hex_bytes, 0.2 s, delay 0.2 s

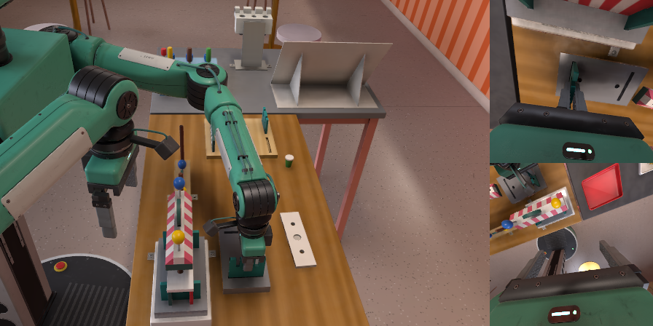R -172 532 523, 0 100 0, -8 0 -100, 110. L 61 821 633, 0 100 0, -10 0 99, 6. Base. Camera 890, 4 63 77, 100 -7 0

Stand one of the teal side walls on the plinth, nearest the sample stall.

8008008008008008000007F8802832800800800FFF800800800
